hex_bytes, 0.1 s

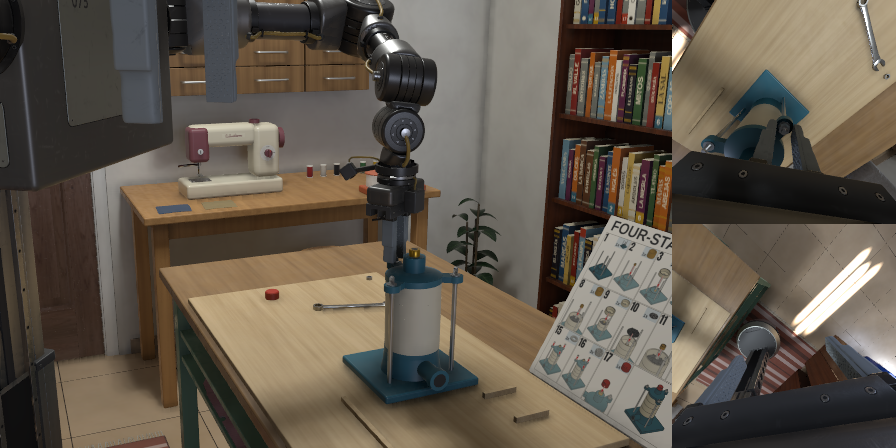R -94 42 477, 0 100 0, -22 0 -98, 110. L 100 371 1198, 0 100 1, 57 -1 82, 22. Base. Camera 579, 0 26 97, 100 0 0

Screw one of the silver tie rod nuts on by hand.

8008008008008008000007FC8018037FF7FD7EFCDD800800800
